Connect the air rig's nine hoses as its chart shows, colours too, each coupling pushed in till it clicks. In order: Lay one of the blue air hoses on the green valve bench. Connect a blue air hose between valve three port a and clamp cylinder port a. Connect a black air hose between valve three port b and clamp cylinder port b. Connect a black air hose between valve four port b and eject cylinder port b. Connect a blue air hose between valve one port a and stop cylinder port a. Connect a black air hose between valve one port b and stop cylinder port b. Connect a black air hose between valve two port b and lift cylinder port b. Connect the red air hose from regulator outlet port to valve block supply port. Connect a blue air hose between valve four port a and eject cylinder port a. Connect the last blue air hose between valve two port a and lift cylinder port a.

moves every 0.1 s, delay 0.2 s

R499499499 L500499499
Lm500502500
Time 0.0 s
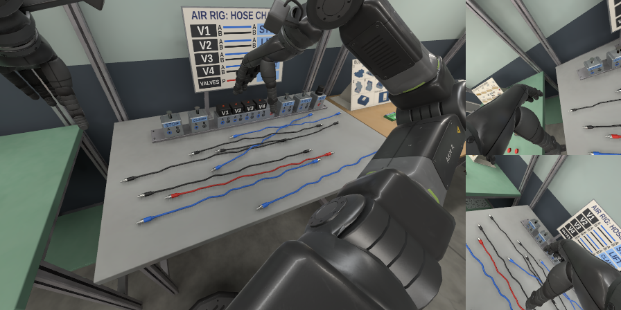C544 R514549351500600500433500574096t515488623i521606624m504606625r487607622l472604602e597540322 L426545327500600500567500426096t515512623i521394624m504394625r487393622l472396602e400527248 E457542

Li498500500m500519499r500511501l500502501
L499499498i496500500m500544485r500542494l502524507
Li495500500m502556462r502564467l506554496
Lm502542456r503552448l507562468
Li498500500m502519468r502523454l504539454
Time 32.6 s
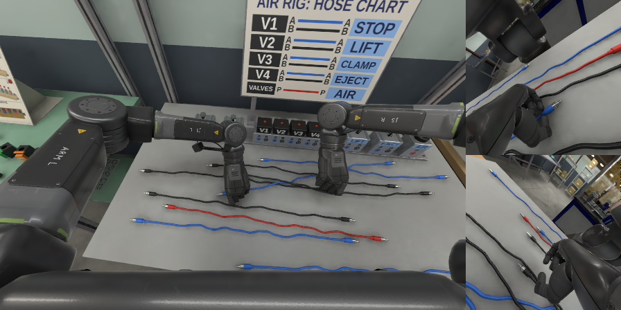C555 R572627312500600500509500400009t517530606i518564608m506543574r490540566l478539560e615546290 L497642311500600500489500599003t518466607i519441608m506457574r490460566l479461560e430565317 E500554

Lt500498500i500505501
Lt500497500i500500501
Lt501494497i501506497m500500499r500500499l500500499
Lt502484490i503515490m500500497r500500497l500500497
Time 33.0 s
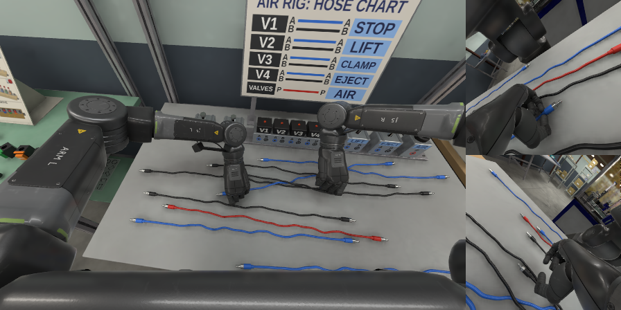C555 R572627312500600500509500400009t517530606i518564608m506543574r490540566l478539560e615546290 L497642311500600500489500599000t517465607i519445608m506457574r490460566l479461560e430565317 E500554

Lt503477484i505522484l501500497
L498495500m500500497r500500497
L498488499m500500497r500500497l501499498
L499478499m500500497l501500498
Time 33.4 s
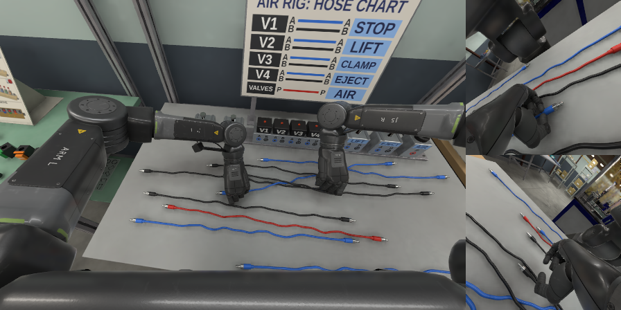C555 R572627312500600500509500400009t517530606i518564608m506543574r490540566l478539560e615546290 L497642311500600500489500599000t518463605i519447607m506457571r490460563l479461557e430565317 E500554

L500471499i505521485m500500497r500500497l500500498
L500469499t504478485m500500497r500500497l500500498
L500470499
L500479499t503477484i505521483m500500497r500499498l500499498
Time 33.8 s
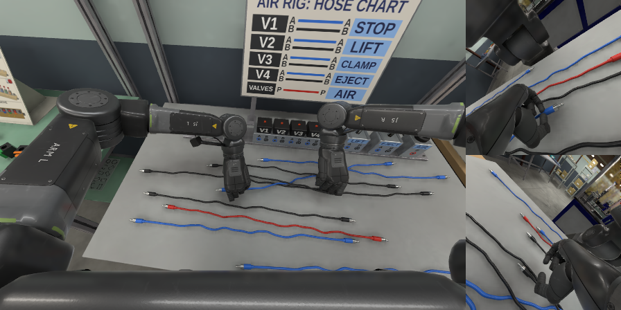C555 R572627312500600500509500400009t517530606i518564608m506543574r490540566l478539560e615546290 L497633311500600500489500599000t518463606i519447607m507456567r490460560l479460554e428560317 E500554

L500489499
hold
Lt504477484i505522483m500499498r499499499l500499498
hold
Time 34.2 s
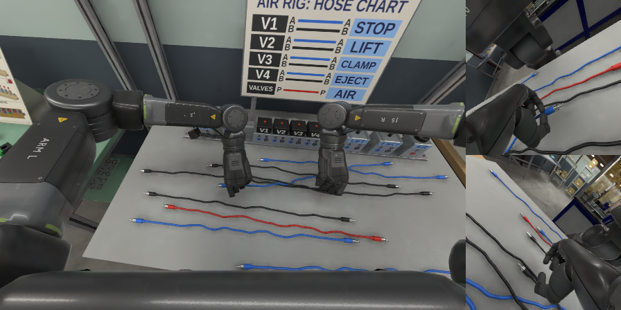C555 R572627312500600500509500400009t517530606i518564608m506543574r490540566l478539560e615546290 L498628311500600500489500599000t517463606i519447608m507456565r490459558l479459553e428557318 E500554

hold
Lr500499499
hold
hold
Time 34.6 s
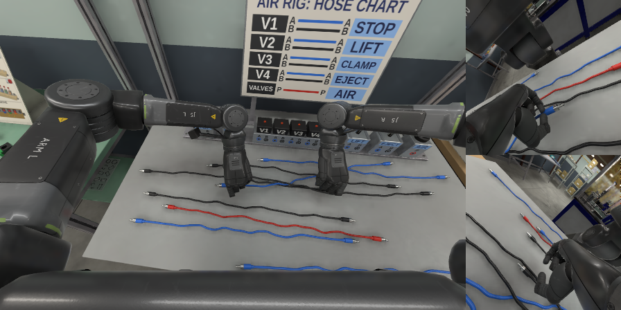C555 R572627312500600500509500400009t517530606i518564608m506543574r490540566l478539560e615546290 L498628311500600500489500599000t518463606i519447608m507455563r490459557l478459551e428557318 E500554

hold
hold
hold
hold
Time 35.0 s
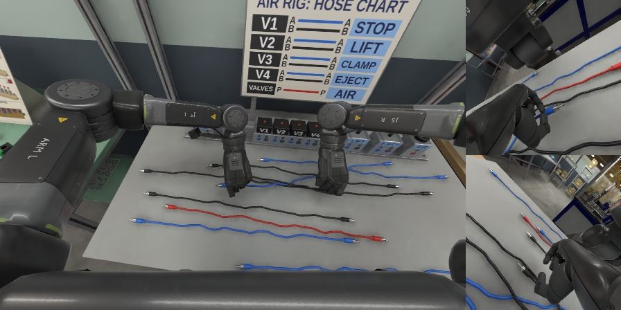C555 R572627312500600500509500400009t517530606i518564608m506543574r490540566l478539560e615546290 L498628311500600500489500599000t518463606i519447608m507455563r490458556l478459551e428557318 E500554

R496499499 L487499497
R493499499 L474500496
R488499499 L461501495
R486498499 L455501494
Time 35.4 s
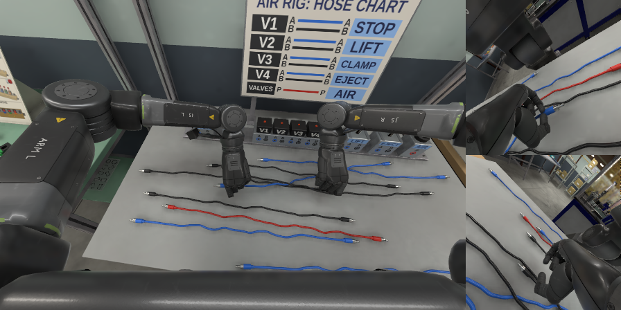C555 R570627312500600500509500400009t517530606i518564608m506543574r490540566l478539560e614546290 L493628310500600500489500599000t518463606i519447608m507455563r490458556l478459551e423557317 E500554

R485498500 L452501493
R486499500 L451501493
R486499500 L452500492
R485499499 L452500493e463492480
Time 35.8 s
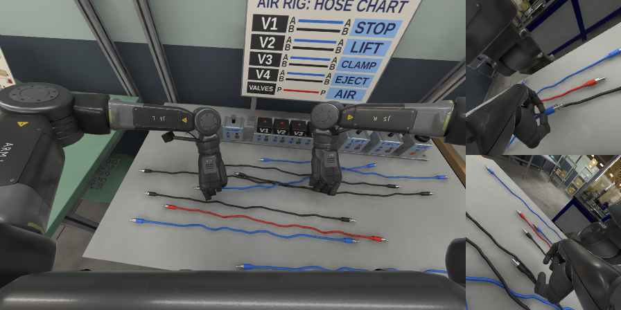C555 R566627312500600500509500400009t517530606i518564608m506543574r490540566l478539560e612546293 L476629308501600500488500599000t518463606i519447608m507455563r490458556l478459551e408555312 E500554

R484499499 L451500493
R483499499 L452500493
R482499500 L452500492
R481499500 L452499493
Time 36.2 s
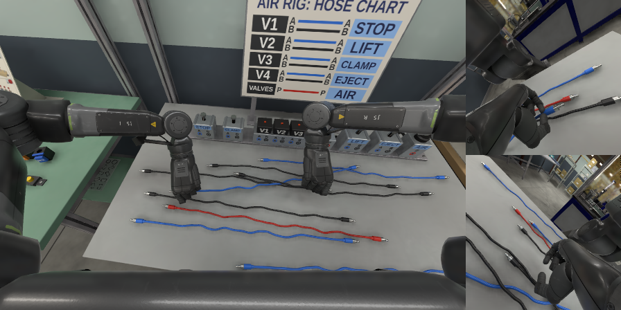C555 R560627312500600500509500400009t517530606i518564608m506543574r490540566l478539560e609547296 L458629306501600500488500599000t518463606i519447608m507455563r490458556l478459551e393553303 E500554

R480499500 L451498493
R480499499 L452497493
R479499499 L452497493
R477499499 L453497493
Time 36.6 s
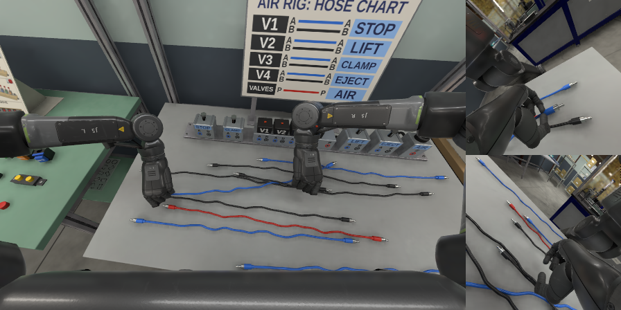C555 R553627313500600500509500400009t517530606i518564608m506543574r490540566l478539560e605548300 L439629304501600500488500599000t518463606i519447608m507455563r490458556l478459551e380552291 E500554

R476499500 L452496493
R476499500 L453495493
R475499500 L452494493
R475499500e480499512 L453493493500501501500e485495469
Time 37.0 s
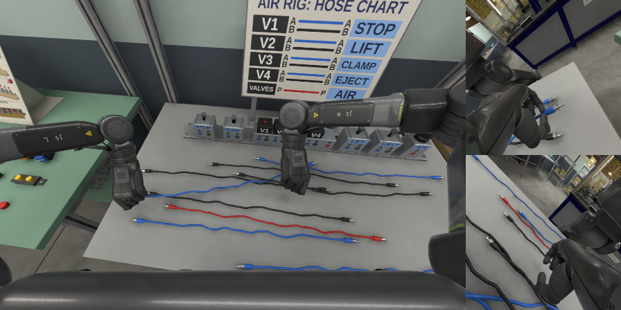C555 R544627313501600500509500400009t517530606i518564608m506543574r490540566l478539560e599549305 L421628302501600500489500599000t518463606i519447608m507455563r490458556l478459551e371551278 E500554

R474499500 L454492493e487495470
R474499500 L454491494
R474499500 L454490493
R474500499 L454490493
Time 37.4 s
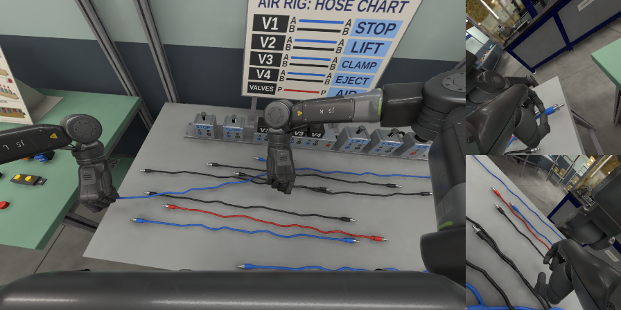C555 R533627314501600500509500400009t517530606i518564608m506543574r490540566l478539560e591548310 L402625300501600500489500599000t518463606i519447608m507455563r490458556l478459551e365549266 E500554

R474500500 L455489493
R474499500 L457489494
R477499500 L462490495
R481499499 L468491495
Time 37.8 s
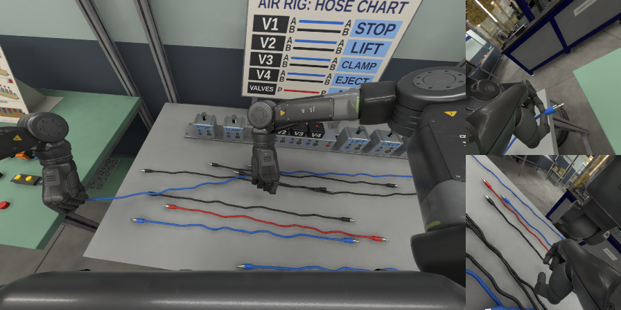C555 R523627314501600500509500400009t517530606i518564608m506543574r490540566l478539560e582550313 L385622298501600500489500599000t518463606i519447608m507455563r490458556l478459551e363550255 E500554

R489500499 L481494497
L493497498
hold
hold
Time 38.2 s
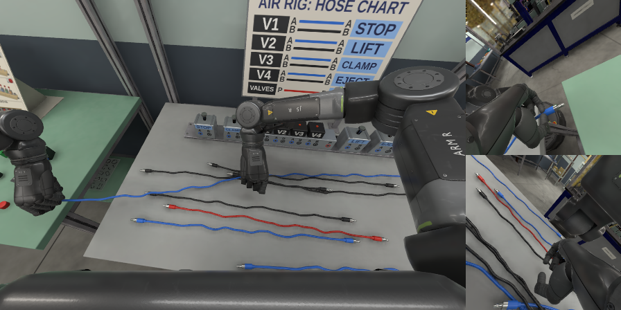C555 R518627314501600500509500400009t517530606i518564608m506543574r490540566l478539560e578551315 L376620297501600500489500599000t518463606i519447608m507455563r490458556l478459551e362550251 E500554

R501499500
hold
hold
L502498500
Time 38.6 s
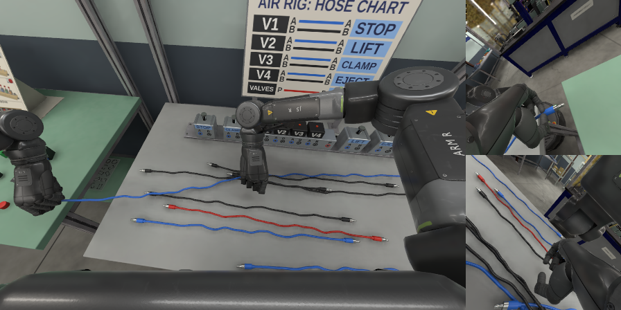C555 R518627314500600500509500400009t517530606i518564608m506543574r490540566l478539560e578551315 L376620296500600500489500599000t518463606i519447608m507455563r490458556l478459551e362550251 E500554

hold
hold
hold
R491499499501499500500 L493497493500499500500
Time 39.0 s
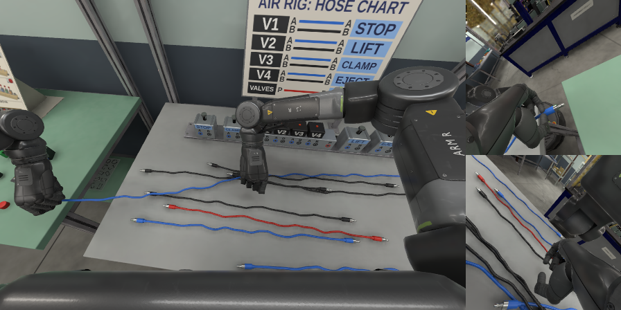C555 R518627314500600500509500400009t517530606i518564608m506543574r490540566l478539560e578551315 L376620297500600500489500599000t518463606i519447608m507455563r490458556l478459551e362550252 E500554

R482499500501497500500 L485495487500498500500
R473499499500496500500 L477494482500497500500
R471499499500496500500 L475493480500497500500
R471499499500496501500 L475493480
R472499500500495501500 L476493480500498501500
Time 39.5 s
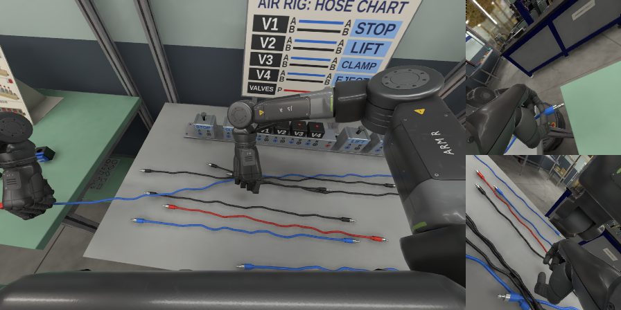C555 R510627314501600500513500401009t517530606i518564608m506543574r490540566l478539560e569552317 L370618292500600500487500599000t518463606i519447608m507455563r490458556l478459551e361551244 E500554

R473500500500495500500 L477493481500497501500
R472500500500496500500 L476493480500497500500
R472499500500496500500 L476493481500497500500
R471499500500496501500 L475492480500497501500
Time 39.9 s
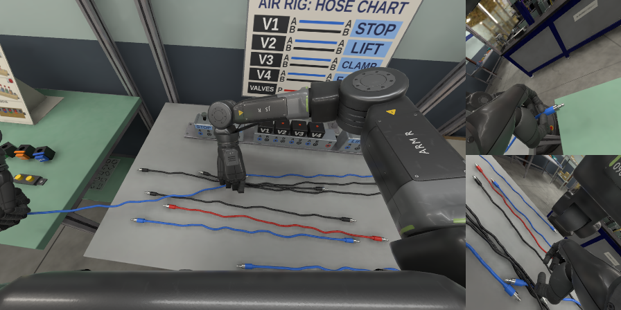C555 R499627315501600500519500402009t517530606i518564608m506543574r490540566l478539560e558553318 L360616285500600500483500599000t518463606i519447608m507455563r490458556l478459551e361552236 E500554

R471499500501496501500 L476492481500497501500
R472499500501496500500e471513496 L476493480e502488488
R474499501501496500500e472518495 L478493482500498500500e502488490
R478500500500496500500e476519494 L481494484500498500500
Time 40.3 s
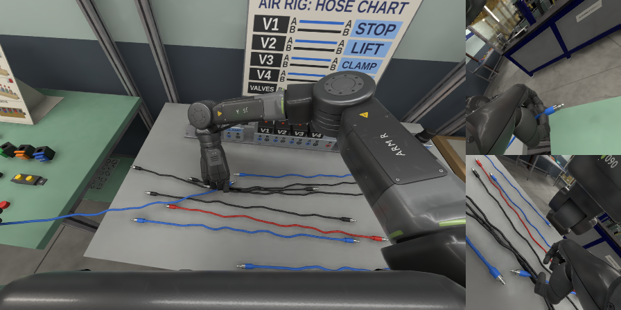C555 R487627315500600500524500403009t517530606i518564608m506543574r490540566l478539560e546556318 L349613277500600500479500598000t518463606i519448608m507455563r490458556l478459551e361550229 E500554

R486499500e483511496 L489495490
L496498496
hold
R502499500
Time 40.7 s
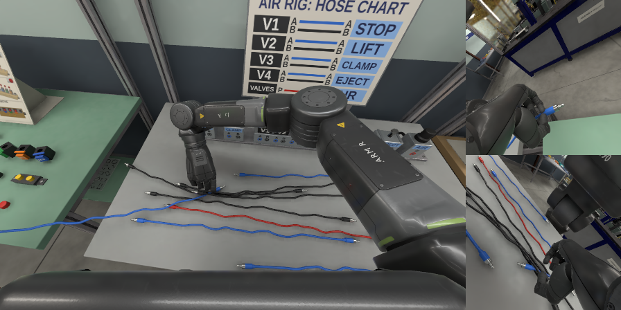C555 R480627315500600500528500404009t517530606i518564608m506543574r490540566l478539560e540561317 L344612273501600500477500597000t518463606i519448608m507455563r490458556l478459551e362548227 E500554

hold
hold
hold
R502500500
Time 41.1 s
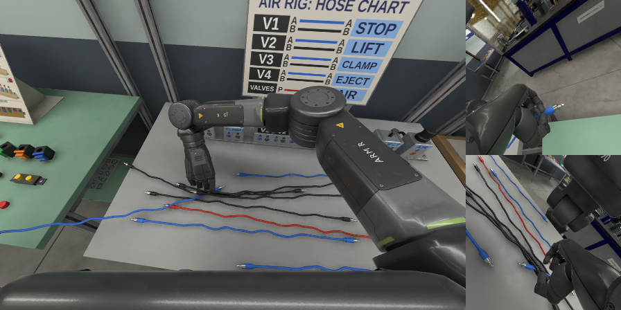C555 R480627315500600500528500404009t517530606i518564608m506543574r490540566l478539560e540561316 L344612273500600500477500597000t518463606i519448608m507455563r490458556l478459551e362548227 E500554

R502500501
hold
hold
hold
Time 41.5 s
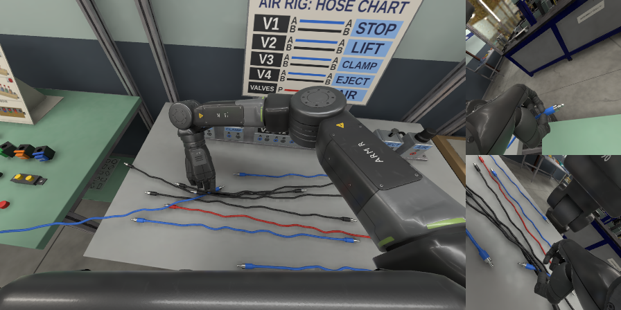C555 R481627316500600500528500404009t517530606i518564608m506543574r490540566l478539560e541561317 L344612273500600500477500597000t518463606i519448608m507455563r490458556l478459551e362548227 E500554

hold
hold
hold
hold
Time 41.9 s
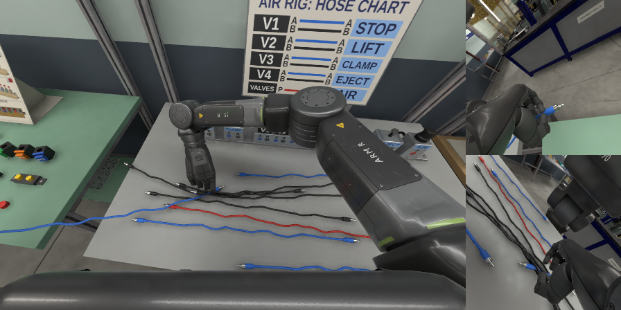C555 R481627316500600500528500404009t517530606i518564608m506543574r490540566l478539560e541561317 L344612273500600500477500597000t518463606i519448608m507455563r490458556l478459551e362548227 E500554

hold
hold
hold
R518498500500501500500e517503502 L500502503
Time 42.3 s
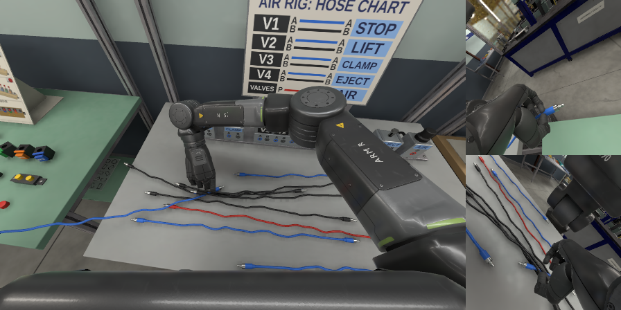C555 R480627316500600500528500404009t517530606i518564608m506543574r490540566l478539560e541561317 L344612273500600500477500597000t518463606i519448608m507455563r490458556l478459551e362548227 E500554

R535498501500503500500 L499506507500501500500
R552497502500504500500 L500508510
R557497502500504500500 L500508511500502500500
R561497502500504500500 L499508511
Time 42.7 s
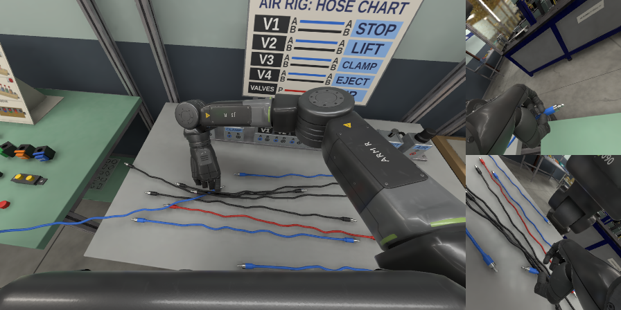C555 R489627316500600501526500403009t517530606i518564608m506543574r490540566l478539560e553561318 L343614274500600500478500598000t518463606i519448608m507455563r490458556l478459551e362548230 E500554

R561497501499505500500 L498509510500502500500
R561497501499505500500 L498511510
R561498501499505500500 L498512510500502501500
R561499502500504500500 L499513511
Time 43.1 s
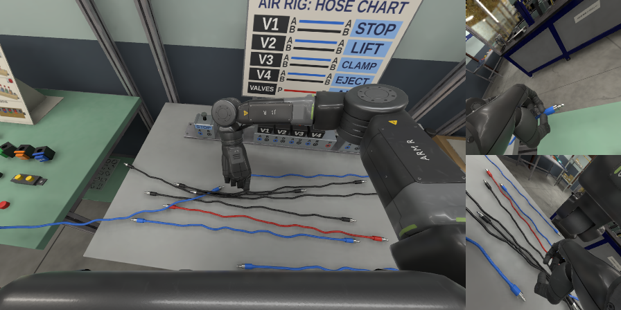C555 R511626316500600500520501402009t517530606i518564608m506543574r490540566l478539560e575559315 L342618278501600500480500598000t518463606i519448608m507455563r490458556l478459551e361549235 E500554

R561499502500504499500 L499513511501502500500
R562498501500505499500 L498513511
R561499501499505499500 L498513510500502500500
R561500501500505500500 L499512508
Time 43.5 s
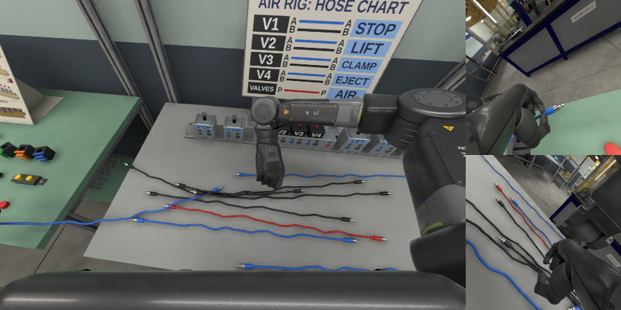C555 R534625317500600501514501401009t517530606i518564608m506543574r490540566l478539560e595557307 L341623283500600500482500598000t518463606i519448608m507455563r490458556l478459551e361551240 E500554

R561500502500504500500 L500512505
R561500501500504500500 L500511503
R561500502500504499500 L500511502
R561501501500505499500e527493472 L500511502
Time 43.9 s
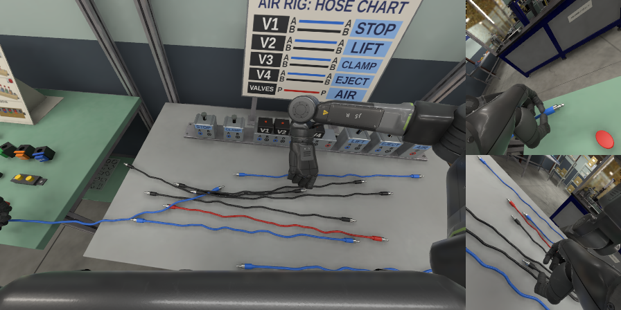C555 R561625317499600501507501400009t517530606i518564608m506543574r490540566l478539560e611555295 L340629286500600500483500599000t518463606i519448608m507455563r490458556l478459551e361552245 E500554

R560501502500505500500 L501511502
R560502502500505500500 L501510501
R557502501500504500500 L501507501
R551503501500503499500 L501506500
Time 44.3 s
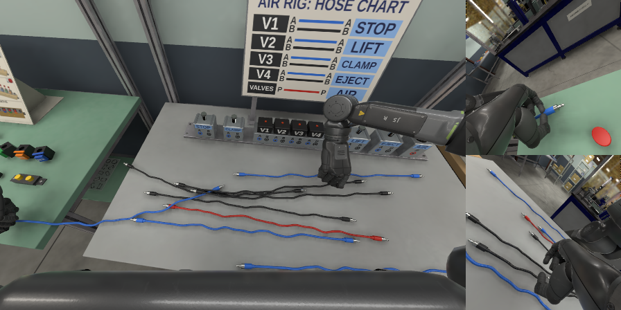C555 R581625317499600501501501400009t517530606i518564608m506543574r490540566l478539560e621553284 L340633287500600500483500599000t518463606i519448608m507455563r490458556l478459551e361553247 E500554

R545502501500503499500 L501506500
R537501501500503499500 L501506500500501500500
R528501501 L500506500
R516501501
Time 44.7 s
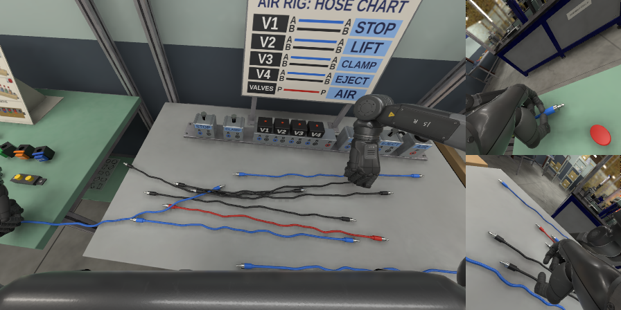C555 R600626318500600500497500400009t517530606i518564608m506543574r490540566l478539560e625553277 L340636287500600500483500599000t518463606i519448608m507455563r490458556l478459551e361554249 E500554

R507500500
hold
hold
hold
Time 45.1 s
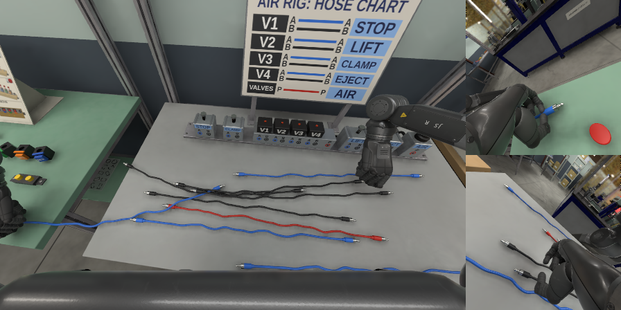C555 R605627318500600500496500400009t517530606i518564608m506543574r490540566l478539560e626553276 L340637287500600500484500599000t518463606i519447608m507455563r490458556l478459551e361554249 E500554

hold
hold
R499500501
hold
hold
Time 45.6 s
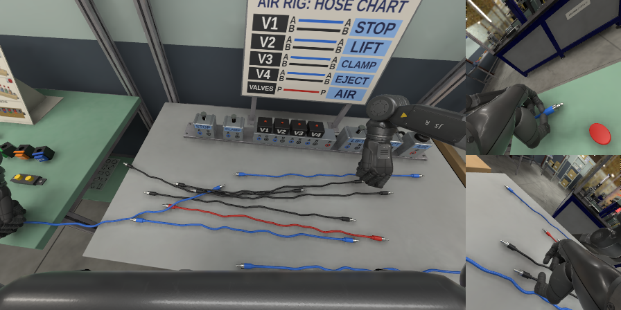C555 R605627318500600500496500400009t517530606i518564608m506543574r490540566l478539560e626553276 L340637287500600500484500599000t518463606i519447608m507455563r490458556l478459551e361554249 E500554

hold
Lr500499499
Lt502483490i503515489m500500502r500500501l500501501
Lt501496498i500500497m500501507r500501504l501501505
Lt500506501i498490500m500501507r500501506l501503506
Lt500508501i498488500r500501505l501501507
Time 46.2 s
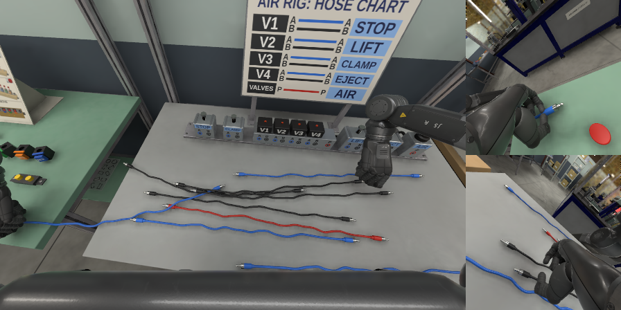C555 R605627318500600500496500400009t517530606i518564608m506543574r490540566l478539560e625553276 L340637287500600500484500599000t517463606i519447608m507456565r490458558l478459552e361554249 E500554

L501500500t500510502i498489501m500500502
Lt500507501i499492501m500500502r500500502
Lm500500504r500500502
R501499500 L501498500t500501500i500498500r500501503
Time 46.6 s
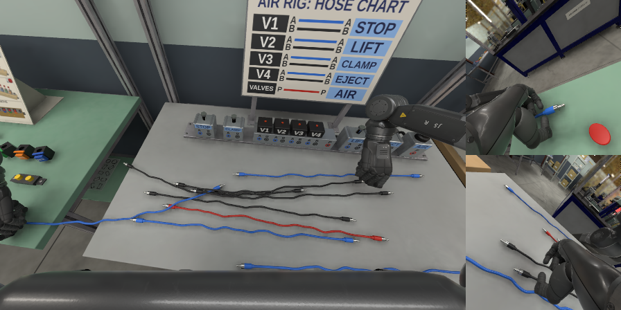C555 R605627318500600500496500400009t517530606i518564608m506543574r490540566l478539560e625553276 L340637287500600500484500599012t517471607i517434607m507457571r490459563l479461559e361554249 E500554

R504499501 L502491501t501495498i501505499m500500501r500501501
R507499501 L504481501t501488496i502512496m500500497r500500498l500500497
R510500500 L512469503t502482492i503517492r500500497
R511500500 L523463506t499503501i499498501m500500502r500500502l500500501
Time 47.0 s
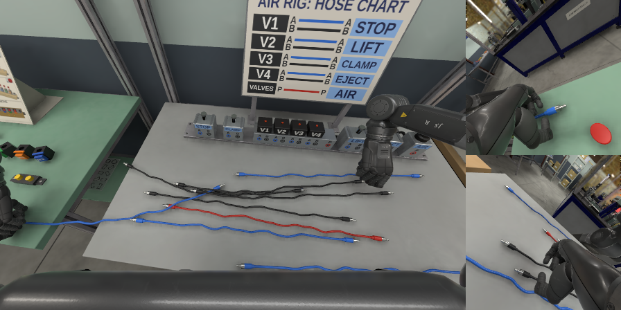C555 R606626318500600500495500400009t517530606i518564608m506543574r490540566l478539560e626553276 L341634287500600500484500599005t518467605i518438606m507457573r490460564l479461559e361554248 E500554

R511500500501500500500 L538469510i498492504m500500502r500500502l500500502
R510500501 L550480513500501500500r500500502
R510500501 L557490514500502500500t500505502m500500501r500500501l500500501
R511500501 L559495515500503500500
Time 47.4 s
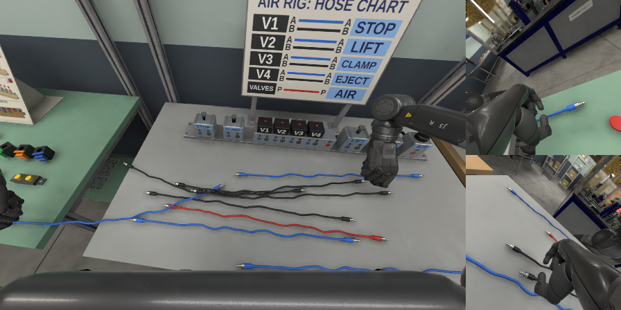C555 R610627318500600501495501400009t517530606i518564608m506543574r490540566l478539560e626553275 L353623290500600500485500599007t517469606i518437607m507457573r490460565l479461559e360552245 E500554

R512500501501500500500 L559498515499503499500
R513499500 L559499515499503499500
R514499500 L560500515500503499500e504503528
R514499500501500500500 L560500515500503500500
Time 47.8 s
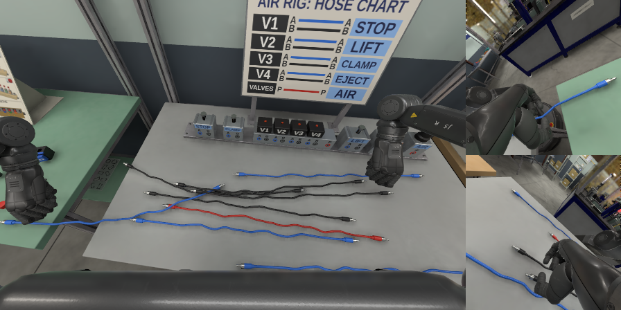C555 R614627318500600502496502400009t517530606i518564608m506543574r490540566l478539560e627553273 L376622296500600500489500599009t518470606i518436608m507457574r490460566l478461560e361553250 E500554

R514500501 L559500515500503499500
R514500501 L559501515500503499500
R514499501501500500500 L559502515500503499500
R513499500 L559501515
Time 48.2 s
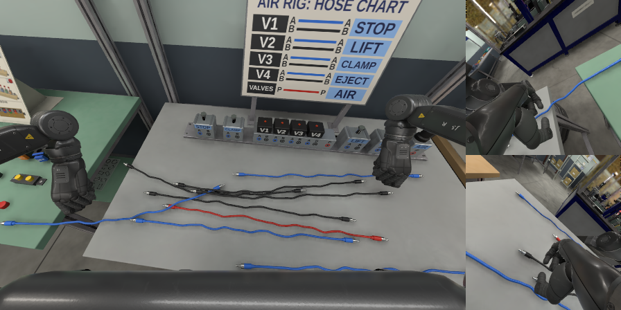C555 R620627319500600503495503400009t517530606i518564608m506543574r490540566l478539560e627553272 L398622301500600500493500600009t518470606i518436608m507457574r490460566l478461560e364555263 E500554

R513499500 L558501515500503499500
R514499500 L558501514500503499500
R514499500501500499500 L558502514501503499500
R514499500 L558502514501503500500e532509543
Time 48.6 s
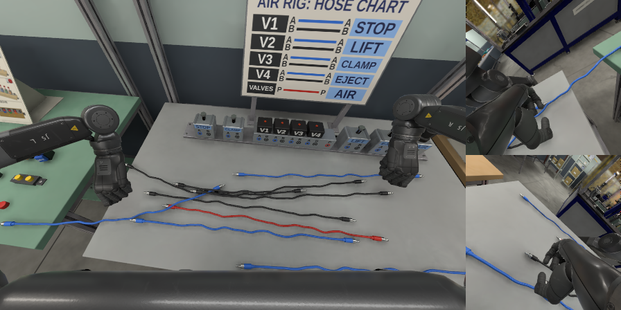C555 R625627319500600504495504400009t517530606i518564608m506543574r490540566l478539560e628553271 L421623307500600500497500600009t518470606i518436608m507457574r490460566l478461560e372559280 E500554

R513499500501500500500 L558502514500503500500e536507543
R513499500501500500500 L558502515500503500500e540506542
R512499500 L558503514500503499500
R511499500 L558502514501503499500
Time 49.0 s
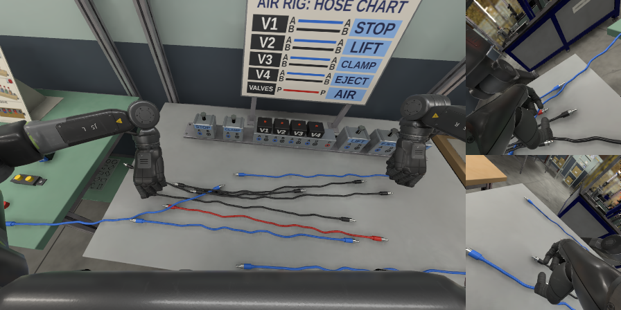C555 R630627319500600505495505400009t517530606i518564608m506543574r490540566l478539560e628553270 L444624312499600500501500600009t518470606i518436608m507457574r490460566l478461560e386563296 E500554

R510499500501500500500 L557502514501503499500
R509499500 L556502514501503499500
R509498499 L557502514500503499500
R509498499501500500500 L556503513500503500500
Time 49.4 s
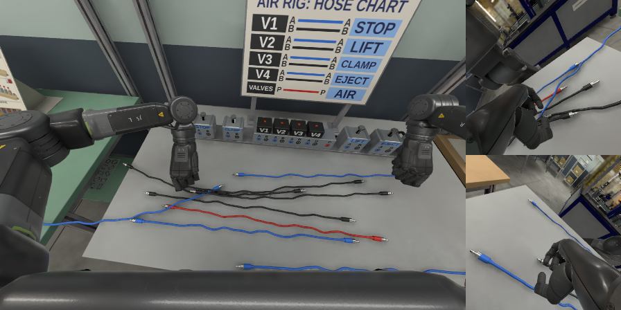C555 R634627319500600506495506400009t517530606i518564608m506543574r490540566l478539560e628553270 L466625318500600500505500600009t518470606i518436608m507457574r490460566l478461560e404566309 E500554

R510498499 L552502512500503500500
R509498500 L545502510501503499500
R505498500 L529501507
hold
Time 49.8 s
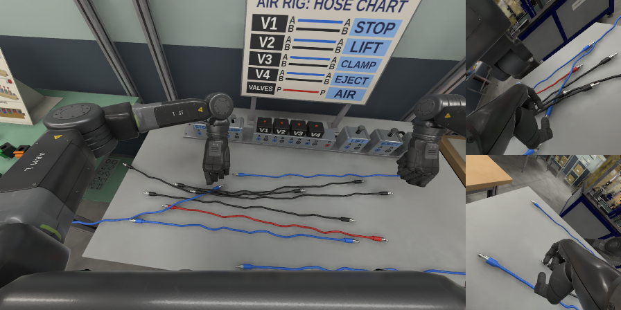C555 R638627319500600507495507400009t517530606i518564608m506543574r490540566l478539560e627553270 L487627322499600499509501600009t518470606i518436608m507457574r490460566l478461560e425568316 E500554

L500499500
hold
L498499499500500500500
L499499499
